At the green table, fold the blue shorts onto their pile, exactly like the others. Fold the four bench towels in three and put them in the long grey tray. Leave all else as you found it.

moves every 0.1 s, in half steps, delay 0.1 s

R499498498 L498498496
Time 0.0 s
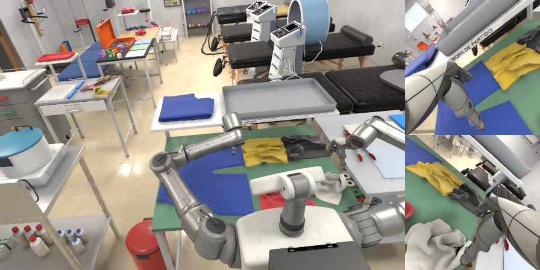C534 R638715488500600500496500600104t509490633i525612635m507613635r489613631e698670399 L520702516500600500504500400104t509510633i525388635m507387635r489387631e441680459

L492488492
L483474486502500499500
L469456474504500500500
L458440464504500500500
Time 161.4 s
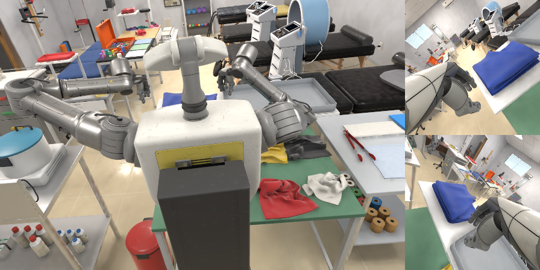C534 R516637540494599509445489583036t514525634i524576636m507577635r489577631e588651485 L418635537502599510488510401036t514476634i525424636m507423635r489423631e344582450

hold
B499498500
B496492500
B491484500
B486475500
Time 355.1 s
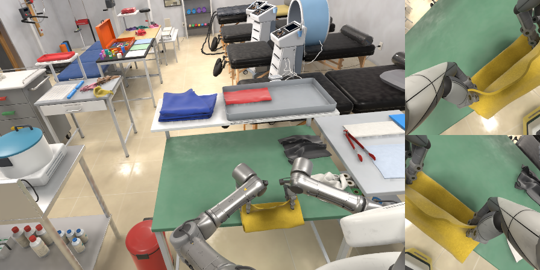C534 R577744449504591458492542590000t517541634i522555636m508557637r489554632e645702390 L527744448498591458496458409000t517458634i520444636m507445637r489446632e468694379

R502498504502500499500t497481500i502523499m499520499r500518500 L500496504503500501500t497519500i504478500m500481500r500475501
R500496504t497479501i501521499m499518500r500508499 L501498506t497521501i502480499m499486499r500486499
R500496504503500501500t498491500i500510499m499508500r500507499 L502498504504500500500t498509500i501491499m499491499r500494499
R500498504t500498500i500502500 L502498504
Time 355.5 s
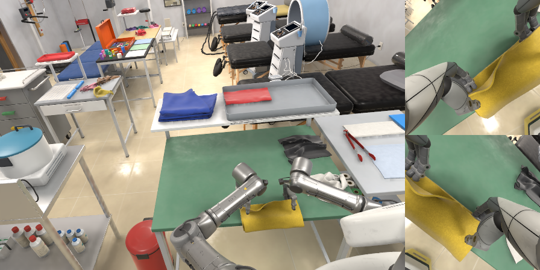C534 R577743450504591459492541591040t514523634i525579635m506578635r489574632e645701391 L527743449498591459496459409037t514477634i525422635m507425635r489422632e469694379

R502498504503500501500 L500498504
R500496504504500500500 L500498504502500499500t500499500
R502498505 L500496504
R502498504503500501500 L502496504504500500500
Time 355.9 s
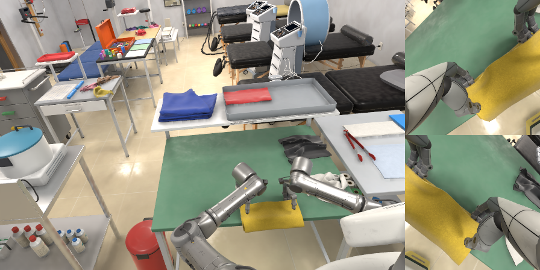C534 R577743452504592461492539592040t514523634i525579635m506579635r489579631e645701391 L527743450498592460496460408040t514477634i525421635m507421635r489421631e469694379

R500498504503500501500 L502498504
L501498502
R501498502502500499500 L499498503
L500498500502500499500
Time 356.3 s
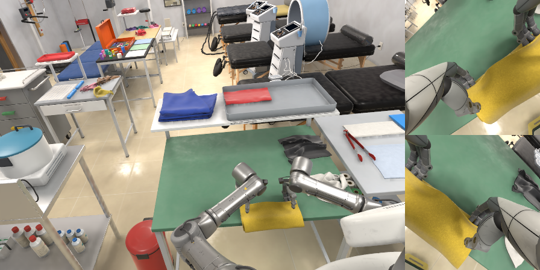C534 R577743453503592462492538592040t514523634i525579635m506579635r489579631e644701391 L527743452498592462496462408040t514477634i525421635m507421635r489421631e469693379

hold
hold
hold
hold
R500496504503500501500e501490506 L501496506503500501500
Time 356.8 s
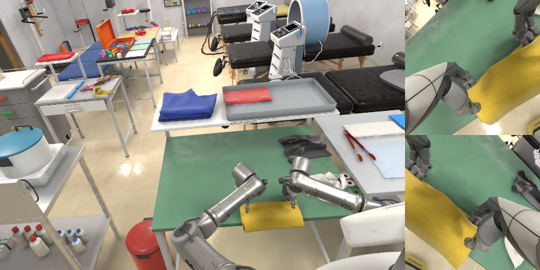C534 R577743453504593462492538592040t514523634i525579635m506579635r489579631e644701391 L527743452499593463495463407040t514477634i525421635m507421635r489421631e469694379

R500494511505500502500 L501494513504500500500
R501490517509500500500 L501490517508500499500
R500488520512500501500 L499488518511500500500
R500484515512500501500 L499484513513500501500
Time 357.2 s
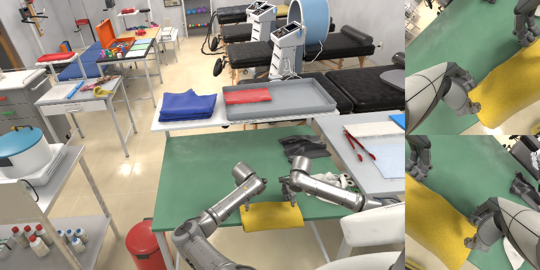C534 R577742456503594467492534594040t514523634i525579635m506579635r489579631e645699392 L527742455499594466495466406040t514477634i525421635m507421635r489421631e469693379

R501482508513500501500 L501482508513500501500
R502480499516498502500 L502480499515500500500
R502478495519498503500 L499476494519502498500
R502474490521498502500 L500472489521502497500
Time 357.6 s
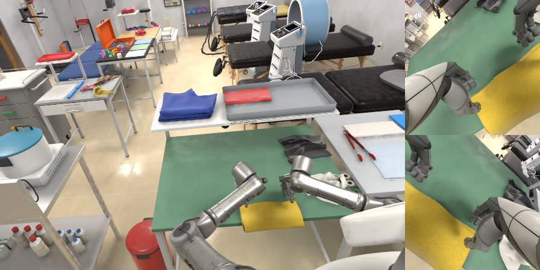C534 R577739458502597477491523597040t514523634i525579635m506579635r489579631e648700391 L527739457499597477495477403040t514477634i525421635m507421635r489421631e466694377

R501470487519498503500 L501470488519502498500
R501474487516498502500 L501476487515502500500
R501480488512500501500 L501480488511502500500
R501488493 L501488493506500499500
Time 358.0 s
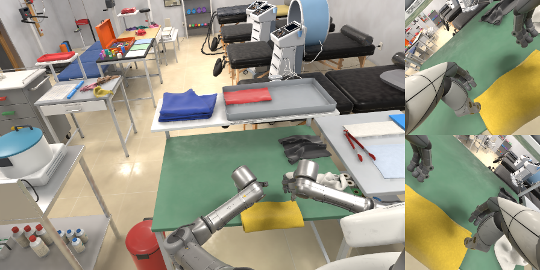C534 R577734457501599490489510599040t514523634i525579635m506579635r489579631e652702389 L527733455499599490494490401040t514477634i525421635m507421635r489421631e462695373

hold
hold
R501496487507498501500t500498500i500502500m500502500r500502500 L501498488506502499500t500502500i500498500m500498500r500498500
R501494473514498502500t499495500i500505500m500505500r500506500 L502494475513502499500t499506500i500495500m500495500r500495500e481508478
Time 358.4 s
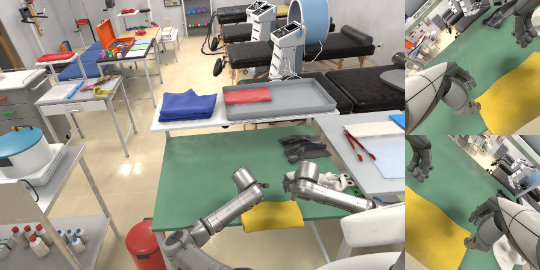C534 R577733456501600492489509599040t514523634i525579635m506579635r489579631e653702388 L527733455500600492493492401040t514477634i525421635m507421635r489421631e461696372

R500492456523498503500t499492500i500508500m500508500r500509500 L504492459522504499500t499509500i500492500m500492500r500492500
R499492448528498503500t498490500i500510500m500510500r500510500 L504492450530506498500t498510500i500490500m500490500r500490500
R500496445530498504500t498490500i500510500m500509500r500509500 L505494447531506497500t498509500i500490500m500490500r500490500
R500498445530496504500i500506500m500506500 L505498447531506495500m500494500
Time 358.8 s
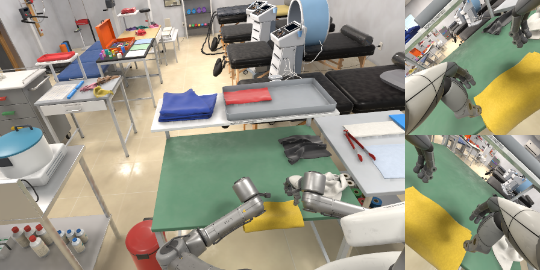C534 R576731448499600509488491599060t512513634i525589635m506589635r489590631e658709380 L528731447501600510490510401060t512487634i525411635m507411635r489410631e455701361

R501500447530496504500e530530458 L504500450531506495500
R500502450530496504500e526528460 L505502452531506497500
R499504452531496506500e523530454 L506504454531506497500
R499506454531496506500e522530451 L506506454531506495500
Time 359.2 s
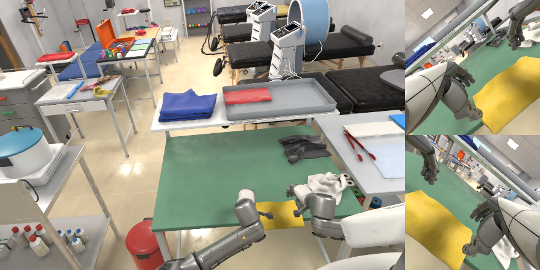C534 R576731438495595532486468594069t512508634i525593635m506593635r488594631e664715371 L529731438505595532487532406069t512491634i525406635m507407635r489406631e451710346

R501512453531496506500e522530446 L504512455532506494500
R500520456531496506500e523530444 L505520456532506494500
R501530458531496506500e522528442 L505530458532504494500
R499538459531496506500e521526440 L504538461532504492500
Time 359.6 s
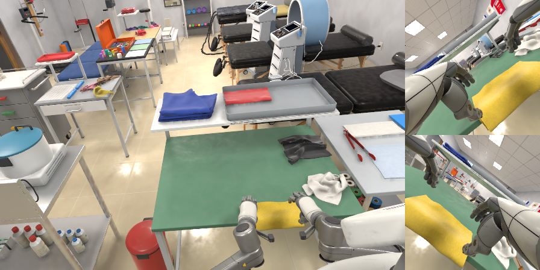C534 R576733430490585552485447583069t512508634i525593635m506594635r488594631e669722359 L529733430510585552485553417069t512491634i525406635m507407635r489406631e452719327

R500546461532494508500e518524442 L504544461532504492500
R501550462531494506500e516520447 L504546461532506492500
R500544470526496504500e510514463 L505544467526504495500e555544403
R499534478520496504500e505508476 L505538476519504498500e548530430
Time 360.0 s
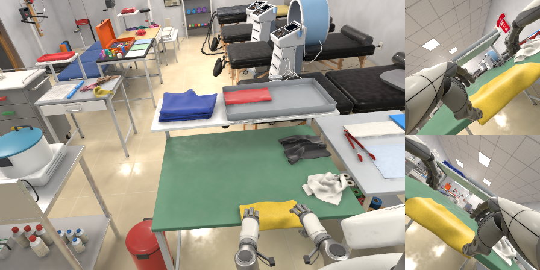C534 R575742423485571569485429569069t512508634i525593635m506594635r488594631e672726348 L530741423516570570485571431069t512491634i525406635m507407635r489406631e461729305

R500518489 L501522488e530516465
hold
L500500500
hold
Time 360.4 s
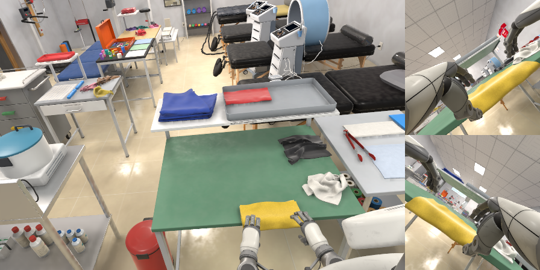C534 R575745421483566573485425564069t512508634i525593635m506594635r488594631e672726346 L531745421517566573485575436069t512491634i525406635m507407635r489406631e465731300

hold
Le472484526
Le445468549
Le437458561
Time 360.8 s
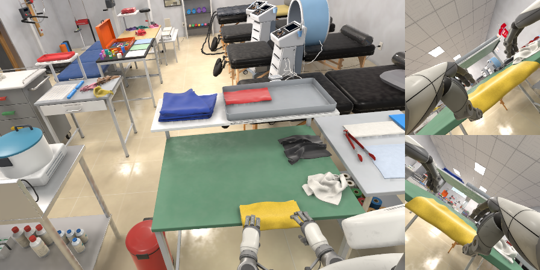C534 R575745421483566573485425564069t512508634i525593635m506594635r488594631e672727346 L531745421517566574485575436069t512491634i525406635m507407635r489406631e459728305

Le443454565
Le452454563
Le470470542
hold
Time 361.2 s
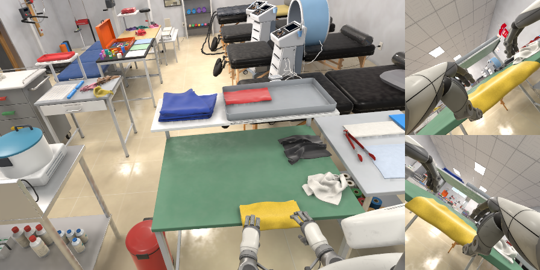C534 R575745421483566573485425564069t512508634i525593635m506594635r488594631e672726346 L531745421517566574485576436069t512491634i525406635m507407635r489406631e449720316

hold
hold
R499510503503500501500 L503508503504500498500
R497520508505500502500 L506518508505500498500
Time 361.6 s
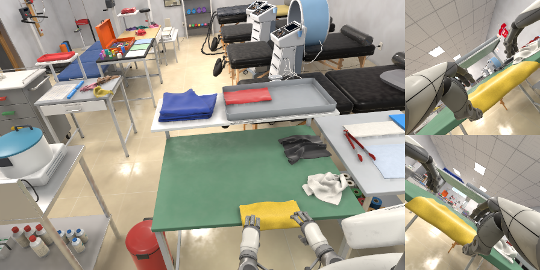C534 R575745421483566573485425564069t512508634i525593635m506594635r488594631e672727346 L531745421517566574485576436069t512491634i525406635m507407635r489406631e450720316

R495530513508498503500 L507528515507502497500
R494534520510498502500 L507534521509502496500
R496534526511498504500 L506536524510502498500
R497528528511498504500 L505530526512502497500
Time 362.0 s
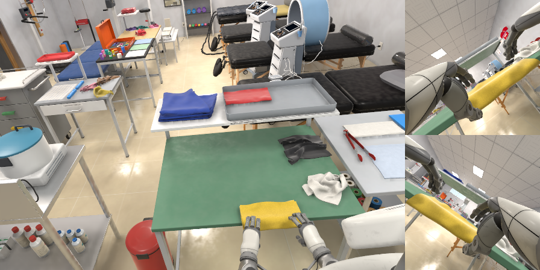C534 R573751425481561577486420559069t512508634i525593635m506594635r488594631e669727348 L532751425519560577487580441069t512491634i525406635m507407635r489406631e453722319

R498524529510498502500 L502522530510502498500
R499518533510500502500 L499518533510502498500
R499512538510500502500e483492530 L499514538508500499500
R497508538509500500500e483492531 L498510540506500499500
